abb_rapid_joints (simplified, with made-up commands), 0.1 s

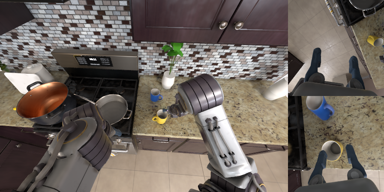R joints 132 4 -34 125 -22 19 15, 365 -395 1071, 44 -20 -87, -58 -81 -10, 49. L joints 152 -10 49 81 41 -67 9, 369 -10 1296, 0 0 -100, 0 -100 0, 72. Torso joints 648. Base. Camera 216 -48 1683, 45 -39 -80, -65 -76 0
T_ROB_R: MoveAbsJ [131.7,4.0,-34.0,124.6,-21.5,18.9,14.5], v10, fine, tool0;
T_ROB_R: g_MoveTo 49.0;
T_ROB_L: MoveAbsJ [151.9,-10.2,48.7,81.1,40.9,-67.4,9.1], v10, fine, tool0;
T_ROB_L: g_MoveTo 72.0;
Set_torso [648.2];
Set_base [0.0,0.0,0.0];

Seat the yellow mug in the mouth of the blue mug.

T_ROB_R: MoveAbsJ [126.3,6.1,-32.0,122.9,-19.9,24.6,16.9], v300, fine, tool0;
Set_base [0.1,0.0,0.0];
